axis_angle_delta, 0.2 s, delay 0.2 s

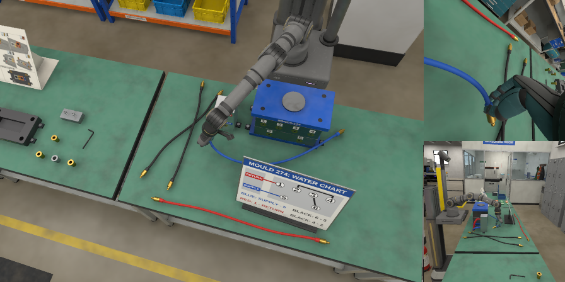R 570 -267 74, -42 8 -91, 67 -65 -36, 7, tips 13 27 104, 18 48 107, 3 47 105. Base. Camera 1066 -46 1268, -38 -16 -91, -25 97 -7

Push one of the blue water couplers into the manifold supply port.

position: -0.9 2.2 -1.4; rotation: -0.29 0.17 -0.94 20.1; gripper: 0.0; thumb: 0.3 2.5 -1.0; index: -0.2 -2.1 -0.9; middle: 0.1 -0.8 -0.4
base: 0.0 0.0 0.0
